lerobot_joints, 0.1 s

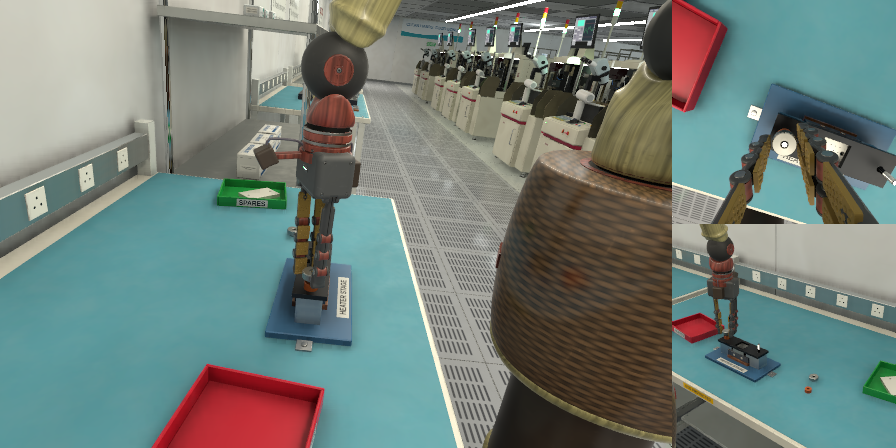R joints -30 19 43 96 0 21 166, 451 248 952, 0 0 -100, 70 -71 0, 33. Torso joints 388. Camera 228 767 1257, 33 -86 -38, -91 -39 11
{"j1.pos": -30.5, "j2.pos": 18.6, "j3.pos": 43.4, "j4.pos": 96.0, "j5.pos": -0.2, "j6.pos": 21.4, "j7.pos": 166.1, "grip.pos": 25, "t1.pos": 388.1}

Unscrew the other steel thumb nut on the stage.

{"j1.pos": -30.5, "j2.pos": 18.6, "j3.pos": 43.4, "j4.pos": 96.0, "j5.pos": -0.2, "j6.pos": 21.5, "j7.pos": 166.2, "grip.pos": 11, "t1.pos": 388.1}
